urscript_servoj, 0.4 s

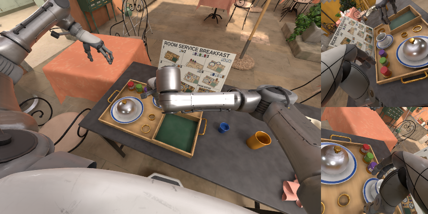R joints 68 20 -76 121 33 -84 74, 495 148 988, 1 0 -100, 80 60 1, 68, tips 12 8 134, 26 93 135, 7 93 135, -11 43 71. L joints 50 72 -33 75 115 -89 -69, 629 492 1052, 0 -1 -100, -16 99 0, 95, tips 10 5 134, 26 -106 136, 6 -107 135, -11 -44 71. Torso joints 770. Base. Head 14 54. Camera 127 22 1458, 56 14 -82, 25 -97 0
servoj([1.1820, 0.3563, -1.3313, 2.1036, 0.5842, -1.4730, 1.2841]) # right
rq_move(87) # right
set_thumb([0.012, 0.008, 0.134]) # right
set_index([0.026, 0.093, 0.135]) # right
set_middle([0.007, 0.093, 0.135]) # right
set_ring([-0.011, 0.043, 0.071]) # right
servoj([0.8729, 1.2636, -0.5751, 1.3006, 2.0083, -1.5563, -1.1966]) # left
rq_move(21) # left
set_thumb([0.010, 0.005, 0.134]) # left
set_index([0.026, -0.106, 0.136]) # left
set_middle([0.006, -0.107, 0.135]) # left
set_ring([-0.011, -0.044, 0.071]) # left
set_torso([0.770])
set_base([0.000, 0.000, 0.0000])
set_head([0.2506, 0.9490])

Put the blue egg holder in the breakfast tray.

servoj([1.0966, 0.5581, -1.3179, 2.2816, 0.5447, -1.5423, 1.3569]) # right
rq_move(86) # right
set_thumb([0.011, 0.008, 0.134]) # right
servoj([0.8735, 1.2637, -0.5753, 1.2997, 2.0080, -1.5571, -1.1971]) # left
set_thumb([0.009, 0.005, 0.134]) # left
set_index([0.025, -0.107, 0.135]) # left
set_base([0.000, 0.000, -0.0002])
